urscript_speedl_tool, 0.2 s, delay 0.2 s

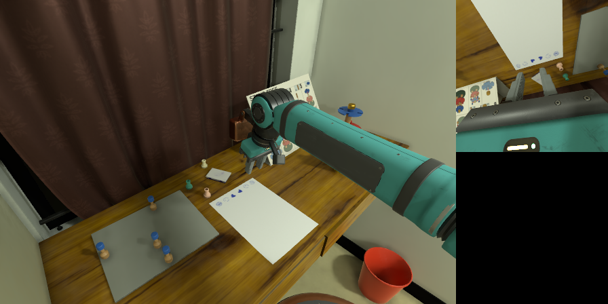R 63 451 581, -15 96 24, -83 1 -56, 32. Camera 617, -2 56 83, 100 4 0

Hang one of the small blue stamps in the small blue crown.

speedl(in_tool([0.013, 0.236, 0.031, -0.09, -0.14, -0.25]), a=5)
rq_move(180)
